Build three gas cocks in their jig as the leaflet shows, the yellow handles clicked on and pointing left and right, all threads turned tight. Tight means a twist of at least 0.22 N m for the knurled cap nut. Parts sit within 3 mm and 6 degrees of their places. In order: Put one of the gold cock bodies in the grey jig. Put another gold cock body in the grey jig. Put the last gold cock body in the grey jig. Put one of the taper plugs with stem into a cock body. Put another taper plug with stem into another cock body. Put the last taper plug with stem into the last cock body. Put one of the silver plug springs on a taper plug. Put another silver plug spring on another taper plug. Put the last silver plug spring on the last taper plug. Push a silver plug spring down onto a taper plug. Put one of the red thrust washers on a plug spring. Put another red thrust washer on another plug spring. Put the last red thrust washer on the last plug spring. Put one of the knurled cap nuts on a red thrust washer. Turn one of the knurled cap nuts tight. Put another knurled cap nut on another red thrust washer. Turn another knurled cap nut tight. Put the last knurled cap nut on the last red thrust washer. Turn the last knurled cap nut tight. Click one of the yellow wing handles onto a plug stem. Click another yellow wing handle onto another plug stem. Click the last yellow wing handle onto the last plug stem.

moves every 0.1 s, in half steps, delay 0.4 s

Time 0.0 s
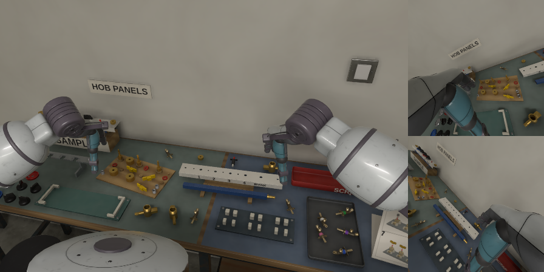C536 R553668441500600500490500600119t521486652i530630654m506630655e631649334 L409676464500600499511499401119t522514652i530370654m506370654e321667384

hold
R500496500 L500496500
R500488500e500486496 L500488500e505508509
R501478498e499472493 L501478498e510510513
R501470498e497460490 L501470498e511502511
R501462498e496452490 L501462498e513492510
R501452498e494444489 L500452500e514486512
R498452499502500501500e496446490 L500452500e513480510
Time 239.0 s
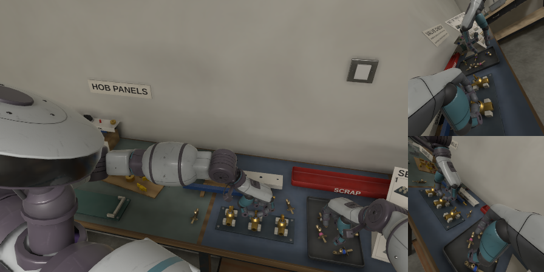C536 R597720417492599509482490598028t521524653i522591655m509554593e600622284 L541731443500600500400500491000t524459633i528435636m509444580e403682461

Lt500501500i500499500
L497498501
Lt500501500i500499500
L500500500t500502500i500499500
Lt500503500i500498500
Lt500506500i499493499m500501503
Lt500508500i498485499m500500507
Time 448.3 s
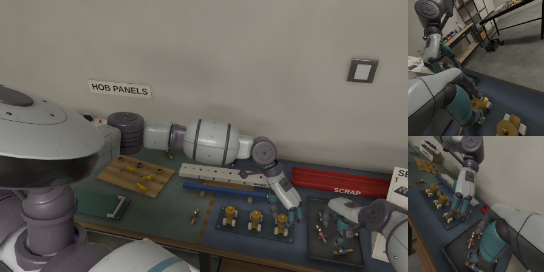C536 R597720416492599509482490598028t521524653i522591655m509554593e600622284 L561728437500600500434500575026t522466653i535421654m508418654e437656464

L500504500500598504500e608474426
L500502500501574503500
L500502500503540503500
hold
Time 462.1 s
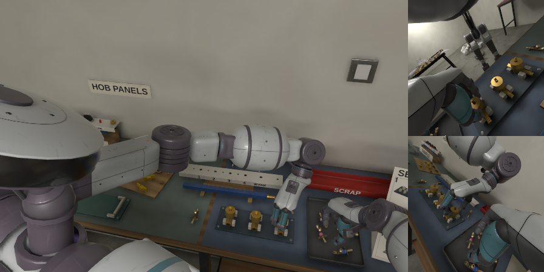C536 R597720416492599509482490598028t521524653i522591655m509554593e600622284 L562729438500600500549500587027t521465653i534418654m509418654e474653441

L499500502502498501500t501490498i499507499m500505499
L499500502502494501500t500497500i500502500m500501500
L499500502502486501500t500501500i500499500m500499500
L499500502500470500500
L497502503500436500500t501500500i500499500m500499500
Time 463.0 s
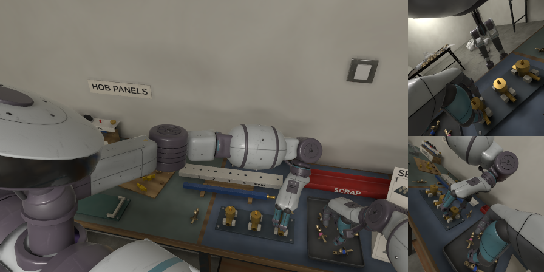C536 R597720416492599509482490598028t521524653i522591655m509554593e600622284 L562729438499600501535499594031t520467653i534417655m509416654e472654443

L499498497498408495500t500502500m500497500e402494550
L502496496498416495500i500501500m500499500e422472544
L501496498498424495500i500501500m500501500
L497504497498432495500m500502500
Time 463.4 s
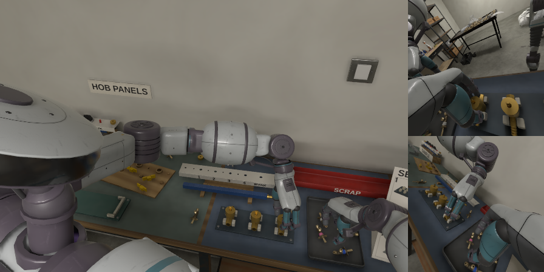C536 R597720417492599509482490598028t521524653i522591655m509554593e600622284 L561729438498600502459497591039t521471654i534412655m509412655e450658457

L499500497500438496500e461496516
L500496496500438496500e468508509
L500500496499438497500
L502498496501438498500
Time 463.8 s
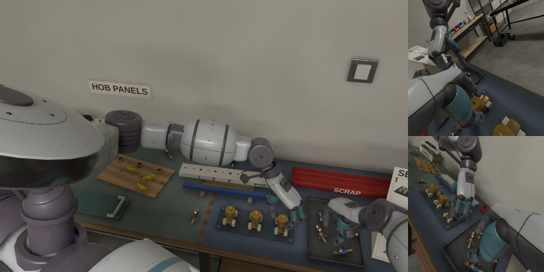C536 R597720416492599509482490598028t521524653i522591655m509554593e600622284 L561729438498600501416498554040t522472654i534412655m509411655e434654466

L501500498501438498500
L501500498501432498500
L503498499501424498500
L503498497503416499500e530542474
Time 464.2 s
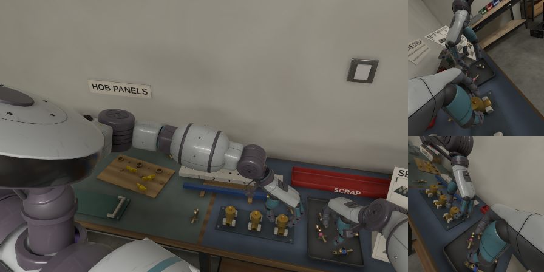C536 R597720417492599509482490598028t521524653i522591655m509554593e600622284 L561729438499600500401499512040t521472654i534412655m509412655e428655468

L504500495503404499500
L503498497503392499500e572544450
L502502494503394499500
L503498497504408500500e581532445
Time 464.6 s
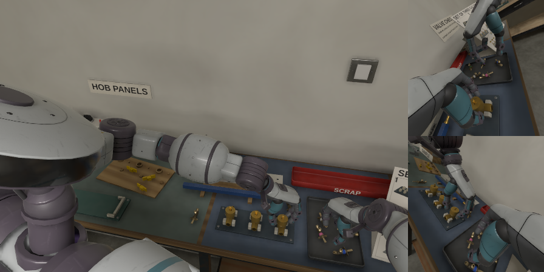C536 R597720417492599509482490598028t521524653i522591655m509554593e600622284 L561729437499600499407499462039t521472654i534412655m509412655e428661466

L502502496504438502500
L501500498504470502500
hold
hold
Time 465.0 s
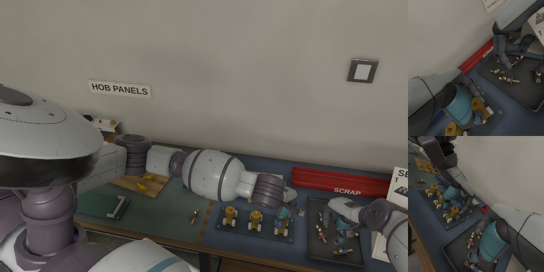C536 R597719416492599509482490598028t521524653i522591655m509554593e600622284 L562729437501600499456499410039t521472654i534412655m509412655e440671457

L500500500t500499500i500501500m500501500
L502500501499502502500t500495500i500505500m500504500
L500500500499506502500t500494500i500506500m500505500
L500500500500516500500t500494500i500506500m500505500
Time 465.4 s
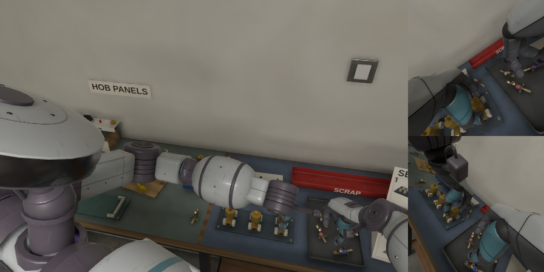C536 R597720416492599509482490598028t521524653i522591655m509554593e600622284 L562729437500600500475500403039t521472654i534412655m509412655e447674452

L498500499500530500500t500495500i500501500m500501500
L497500501500564500500t500497499i499503499m500502499e448472542
L497502501500596500500t500491497i499505498m500504498
L497500503500610500500t501486496i499509498m500508497e418452557
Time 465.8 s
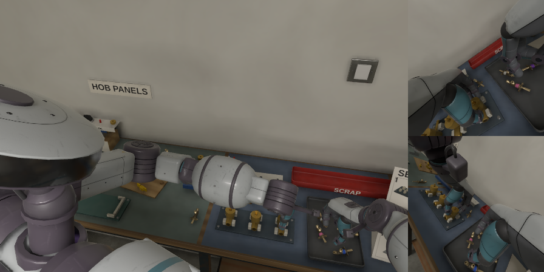C536 R597720416492599509482490598028t521524653i522591655m509554593e600622284 L562729437499600500472500404031t522467654i534417655m509415655e447673452

L497500503497608501500t500484496i499508498
L497498503497596501500i499508498m499508498
L497500503496582498500e467456528
L498500504496574498500e486444523
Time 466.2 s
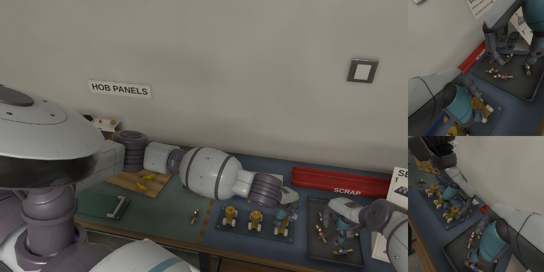C536 R597720416492599509482490598028t521524653i522591655m509554593e600622284 L562729437499600501429500430028t522465653i534418654m509417654e438669459

L498500504497568501500
L498500504497564501500e510460508
L498500504497562501500
L500500504497562501500
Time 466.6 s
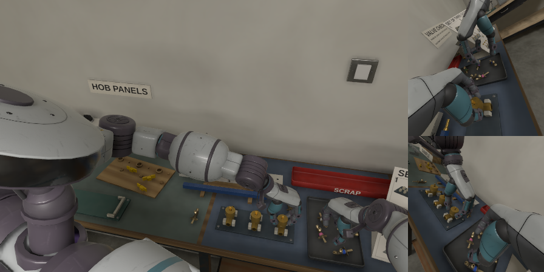C536 R597720416492599509482490598028t521524653i522591655m509554593e600622284 L561729437499600502401499488027t522465653i534419654m508417654e428659467

L501502503497562501500
L499502502497566501500e535518482
L499502502499570502500
L501502503501572503500
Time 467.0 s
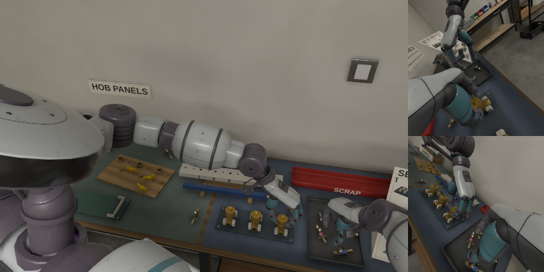C536 R597720416492599509482490598028t521524653i522591655m509554593e600622284 L561729437500600501406499534027t522464653i534419654m508417654e429651469

L501502503500582504500e579510461
L501502503500594504500
L503502503500604504500e617490436
L504502502500612504500
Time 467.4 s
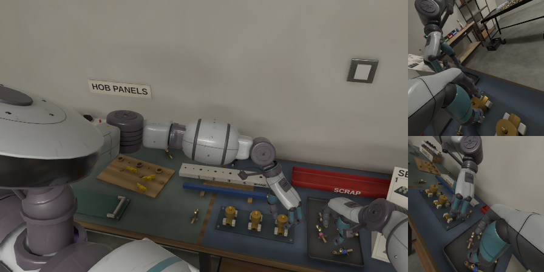C536 R597720416493599509482490598028t521524653i522591655m509554593e600622284 L561729438501600501432500573027t522464653i534419654m508417654e436654465

L502500501502608505500e624474419
L503500499502594505500
L500500500503562503500
L500500500503528503500
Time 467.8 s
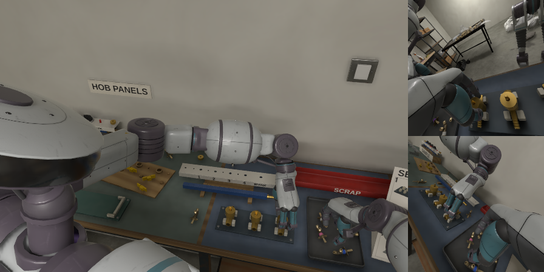C536 R597720416492599509482490598028t521524653i522591655m509554593e600622284 L562729438501600500494500600027t522464653i534418654m508417654e454656456

hold
Lt499491497i499506499m501505498
Lt499490497
L500500500t499493498i499504499m500504499
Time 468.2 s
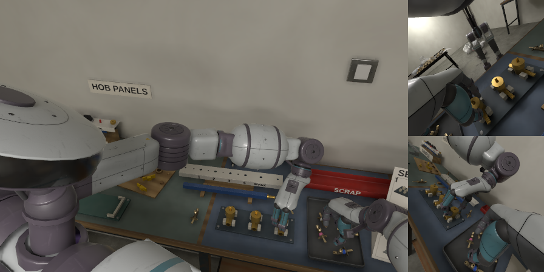C536 R597720416492599509482490598028t521524653i522591655m509554593e600622284 L562729438501600500548500588027t522465653i534419654m508417654e473652443

L500500500500498500500t500498500i500501500m499501500
L500500500500494500500t501500500i500499500m499500500
L500500500500484500500i500499500m500499500
L500502500501466498500t501500500i500498500m500499500e467502528
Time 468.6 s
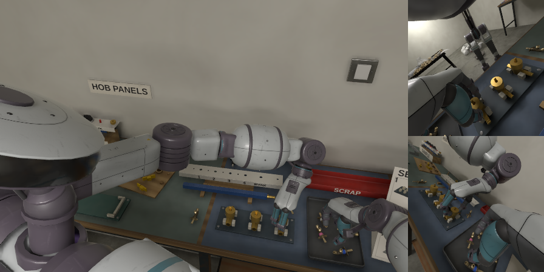C536 R597720416492599509482490598028t521524653i522591655m509554593e600622284 L562729438499600500549500587027t521465653i534419655m509417654e475652441

L497502501501428498500m500499500
L497500503501398498500t501503500i500496500m500496500e389520580
L495500502499388497500t501505500i500495500m500495500
L496496500498392495500t500505500m501496500e375512574
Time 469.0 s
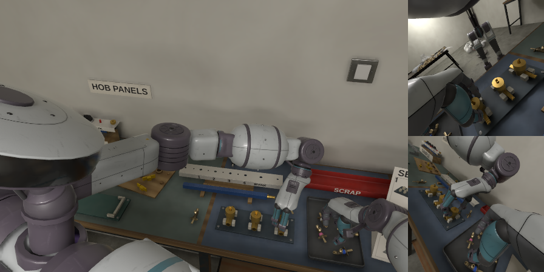C536 R597720416492599509482490598028t521524653i522591655m509554593e600622284 L562729438499600500541500591030t521467653i534418655m508416654e474652442

L497496497498400495500i500498500m501499500
L499498497498410495500t500501500e410478552
L500500496498418495500m500501500e429462542
L498498499498428495500
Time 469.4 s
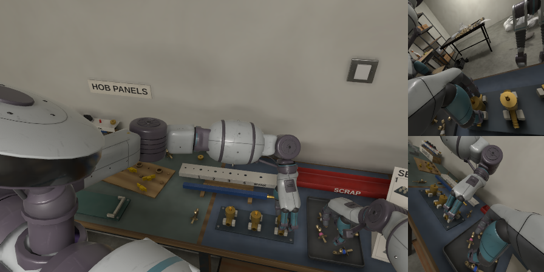C536 R597720417492599509482490598028t521524653i522591655m509554593e600622284 L562729438498600502474498596038t522470653i534413655m508412654e455655455

L499498497498438495500
L498500499499442497500
L499500497499442497500e477494510
L501498498501440498500e471536501
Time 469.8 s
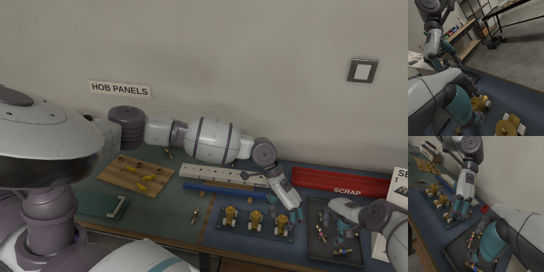C536 R597720416492599509482490598028t521524653i522591655m509554593e600622284 L561729438498600501422498562041t522472653i534412655m509412654e437651466

L500502496501438498500
L501500498501436498500
L502496501503432497500
L501500498503426499500
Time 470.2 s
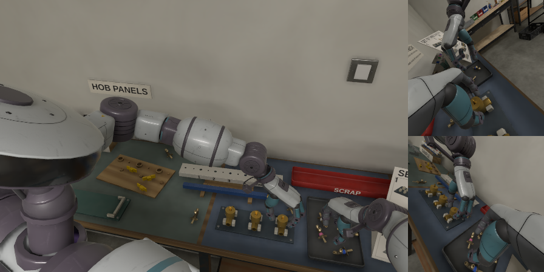C536 R597719417492599509482490598028t521524653i522591655m509554593e600622284 L561729438499600500403499524040t522472653i534412655m509412654e431645469

L503500497503418499500
L503500497503408499500e549546466
L503500497503394499500
L503498497503394499500e582542447
